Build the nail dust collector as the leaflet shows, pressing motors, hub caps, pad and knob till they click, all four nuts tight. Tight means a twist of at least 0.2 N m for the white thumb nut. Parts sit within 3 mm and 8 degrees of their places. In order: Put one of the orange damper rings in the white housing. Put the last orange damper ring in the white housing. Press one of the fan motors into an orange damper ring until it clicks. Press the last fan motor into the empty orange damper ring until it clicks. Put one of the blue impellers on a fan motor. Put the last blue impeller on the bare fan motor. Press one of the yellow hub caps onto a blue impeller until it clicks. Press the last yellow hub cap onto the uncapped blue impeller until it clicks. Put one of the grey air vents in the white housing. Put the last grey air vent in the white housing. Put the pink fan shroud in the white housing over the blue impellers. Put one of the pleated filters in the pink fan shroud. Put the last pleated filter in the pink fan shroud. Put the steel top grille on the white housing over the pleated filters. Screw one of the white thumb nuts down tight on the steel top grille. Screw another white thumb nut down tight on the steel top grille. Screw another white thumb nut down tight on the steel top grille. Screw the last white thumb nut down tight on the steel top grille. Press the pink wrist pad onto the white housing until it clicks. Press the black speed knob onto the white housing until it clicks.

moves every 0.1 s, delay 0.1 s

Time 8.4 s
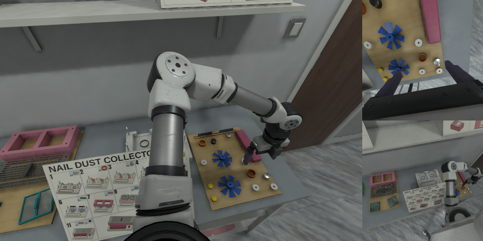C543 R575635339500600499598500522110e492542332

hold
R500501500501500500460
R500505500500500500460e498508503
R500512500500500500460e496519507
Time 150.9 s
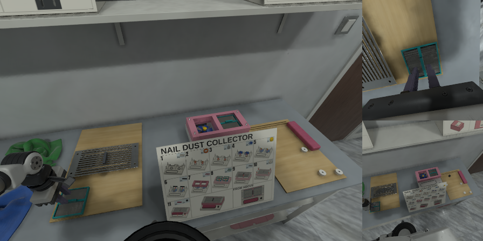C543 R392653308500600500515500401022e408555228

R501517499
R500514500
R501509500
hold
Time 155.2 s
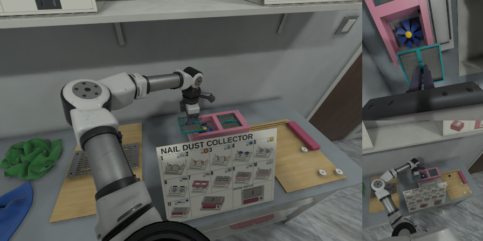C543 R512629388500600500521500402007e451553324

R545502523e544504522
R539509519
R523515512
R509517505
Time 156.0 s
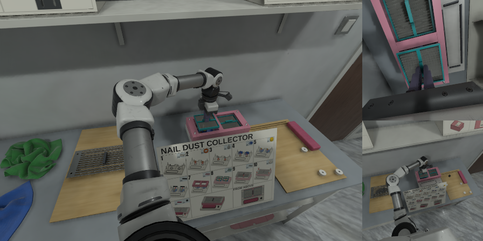C543 R528636396500600500521500402007e467559332

R500500500
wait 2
R500505500500499500500
R499510499
R499510500
R500506500
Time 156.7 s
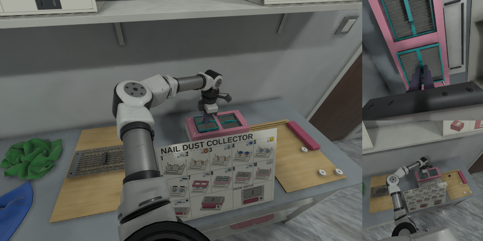C543 R528639396500600500522500402007e467560332

R500505500
R500505500
hold
R500501500
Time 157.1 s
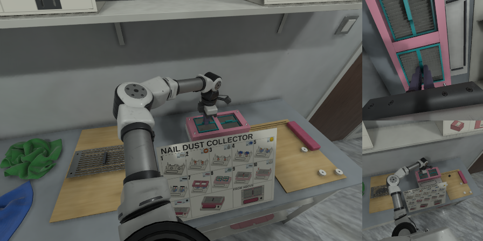C543 R528640396500600500522500402007e467561332

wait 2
R500496500
R500492500
R500489500
R500491500
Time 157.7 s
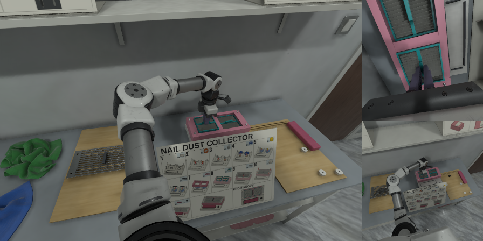C543 R528639396500600500522500402007e467560332

R500494500
R500497500
hold
hold
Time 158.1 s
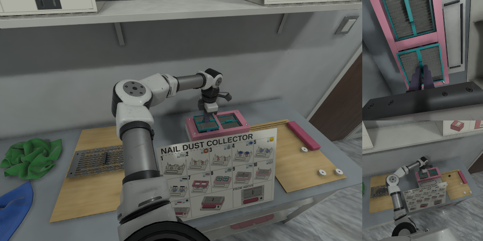C543 R528636396500600500522500402007e467559332

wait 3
R500504500
R500508500
R500509500
R500506500
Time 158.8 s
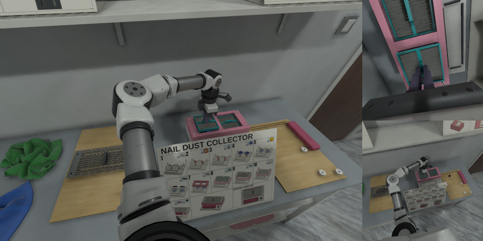C543 R528638396500600500522500402007e467560332

R500505500
R500504500
R500503500
hold
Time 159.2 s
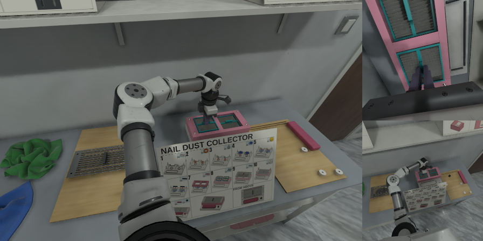C543 R528640396500600500522500402007e467561332

hold
hold
R500506500
R500511500
R500511500
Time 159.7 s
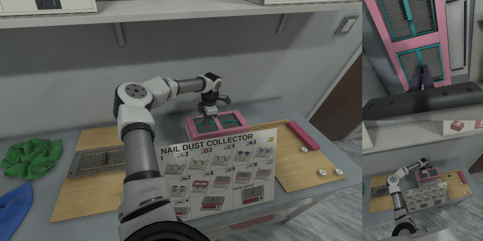C543 R528641396500600500522500402007e467561332

R500507500500500500511
R500503500
hold
hold
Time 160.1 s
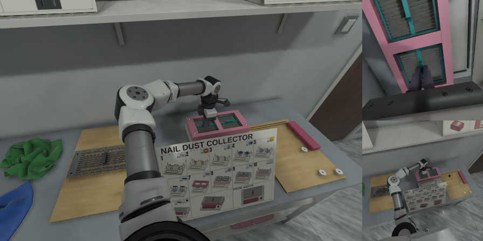C543 R528645396500600500522500402008e467563333

hold
hold
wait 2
R500491500
R497481500500501500500
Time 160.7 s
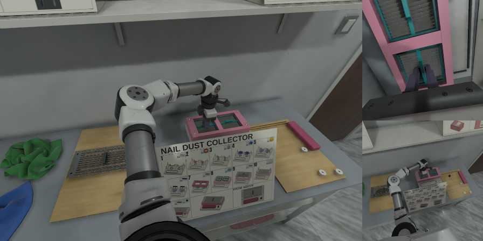C543 R528645396500600500522500402018e467562333

R486475496500505500500
R473478491500510500508
R462486487500515500500
R456495485500518500500
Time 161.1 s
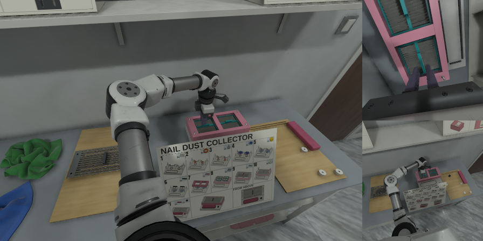C543 R521635393500600500513500401018e458556328

R452502484500519500500
R452504484499518500500
R452505484499518500500
R453505484500519500500
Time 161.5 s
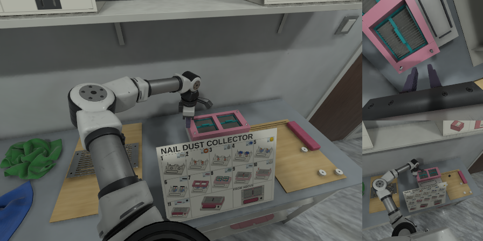C543 R501636387500600500486500401026e442555319

R452505484500519499500
R452505484500518499500
R452505484499518500500
R453505484499519501500
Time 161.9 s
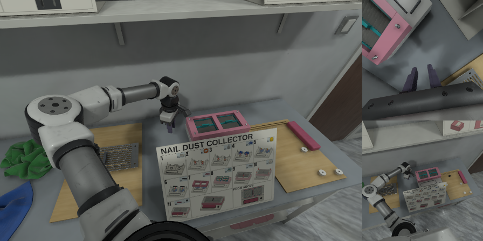C543 R483638381501600501463501407026e432556310

R453505484500519500500
R452506484500518500500
R452505485500518500500
R453505485500519500500
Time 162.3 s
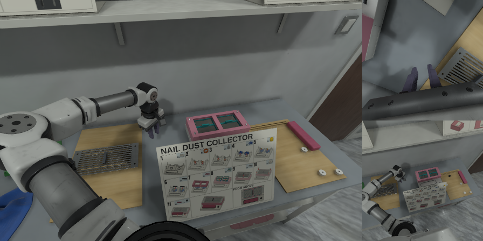C543 R461640373500600500437500422026e419557295

R452505484500519500500
R452505484500519500500
R452505484500518500500
R452505485500518500500
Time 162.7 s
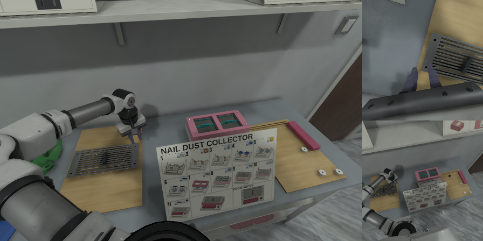C543 R444642367500600500420500440026e414559285

R452505485500519500500
R453505485500519500500
R455505485500518500500
R458505486500516500500
